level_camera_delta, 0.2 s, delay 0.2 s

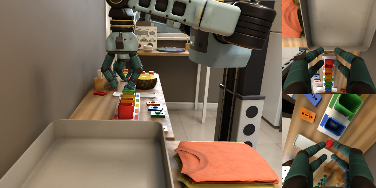R -59 253 1079, 0 100 0, -87 0 -49, 16, tips 19 -16 131, 19 16 131, -19 13 130, -19 -13 130. L -47 167 652, 0 100 0, -100 0 1, 25, tips 19 21 131, 19 -21 131, -19 -20 131, -19 21 131. Base. Camera 367, 0 29 96, 100 -1 0

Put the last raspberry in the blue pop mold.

R502504456499469500485t500502499i500496499m500500500r500500500 L500500500500500500501t500499500i500500500m500500500r500499499 B500500500
